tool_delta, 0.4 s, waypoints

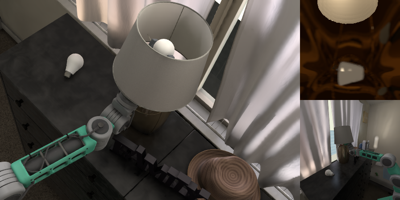R 169 876 641, 40 -82 42, -58 13 81, 58. Camera 1271, 14 87 48, 99 -16 0

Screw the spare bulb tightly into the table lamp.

R500501500512502484497
